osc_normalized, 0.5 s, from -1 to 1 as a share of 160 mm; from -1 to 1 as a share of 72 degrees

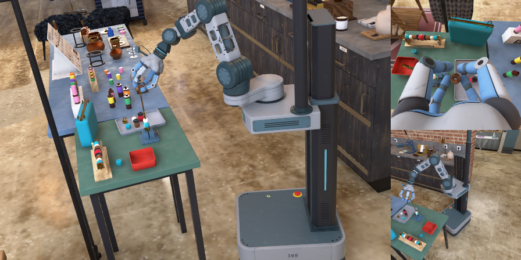R 630 -47 226, 66 26 -71, -21 -84 -50, 29, tips 0 -22 154, 17 0 153, 0 27 157, -28 0 156. Base. Camera 173 1872 1013, 10 -87 -47, -99 -5 -12

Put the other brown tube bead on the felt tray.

[0.033, -0.191, -0.688, -0.001, -0.003, 0.045, 0.82, 0.000, 0.000, 0.000, 0.000, 0.000, 0.000, 0.000, 0.000, 0.000, 0.000, 0.000, 0.000, 0.000, 0.000, 0.000]
